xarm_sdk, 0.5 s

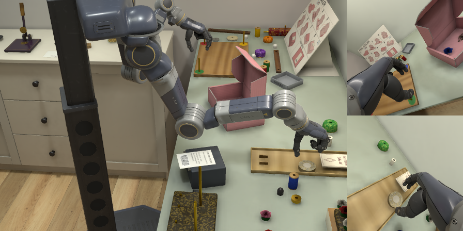R 563 -369 77, 0 0 -100, 100 2 0, 63, tips 15 8 124, 24 86 126, 6 85 125, -10 41 66, -22 39 60. L 425 316 173, 13 -4 -99, -94 30 -14, 50, tips 15 -14 124, 24 -79 125, 6 -79 126, -10 -40 66, -22 -39 60. Base. Camera -138 -1388 978, 21 82 -54, 96 -27 -4
right.set_servo_cartesian([562.8, -369.1, 76.9, 179.9, 0.1, 91.2])
right.set_gripper_position(557)
right.move_thumb(15.0, 7.8, 124.4)
right.move_index(23.8, 85.9, 125.6)
right.move_middle(6.5, 85.4, 124.9)
right.move_ring(-9.7, 40.7, 65.5)
right.move_little(-21.6, 39.2, 59.5)
left.set_servo_cartesian([425.0, 316.1, 173.0, -172.1, 0.1, -107.9])
left.set_gripper_position(443)
left.move_thumb(15.1, -14.0, 124.1)
left.move_index(23.8, -79.1, 125.5)
left.move_middle(6.0, -79.0, 125.7)
left.move_ring(-10.0, -40.1, 65.8)
left.move_little(-21.6, -39.2, 59.8)
base.move(0.0, 0.0, 0.0)

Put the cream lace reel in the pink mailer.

right.set_servo_cartesian([563.2, -368.6, 36.6, 179.9, 0.1, 91.2])
right.set_gripper_position(559)
right.move_thumb(15.1, 7.6, 124.3)
right.move_index(23.7, 86.1, 125.6)
right.move_middle(6.4, 85.5, 124.9)
right.move_ring(-9.7, 40.7, 64.6)
right.move_little(-20.6, 39.3, 59.4)
left.set_servo_cartesian([425.3, 315.9, 173.0, -172.1, 0.1, -107.9])
left.set_gripper_position(440)
left.move_index(24.0, -79.0, 125.0)
left.move_ring(-10.1, -39.9, 65.7)
left.move_little(-21.6, -39.4, 59.1)
base.move(0.0, 0.1, 0.0)
